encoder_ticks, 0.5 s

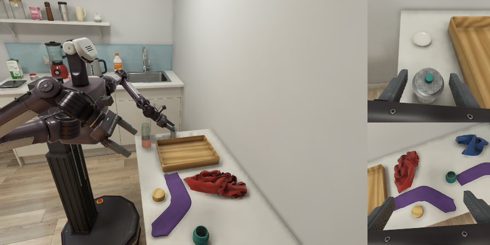R joints 79 126 -26 143 -67 29 -45, 350 -354 402, 74 7 -67, 1 -100 -9, 110. L joints 32 89 -67 130 -2 -44 -87, 488 316 80, 80 6 -60, 7 -100 0, 66. Torso joints 690. Base. Camera 502 -934 794, 4 88 -47, 100 -2 5
2946,3486,1756,3678,1284,2375,1534,110,2411,3057,1280,3524,2025,1545,1062,66,690,0,0,2048

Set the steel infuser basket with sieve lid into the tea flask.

2946,3486,1756,3678,1284,2375,1534,110,2409,3056,1279,3522,2026,1546,1061,26,690,0,0,2048
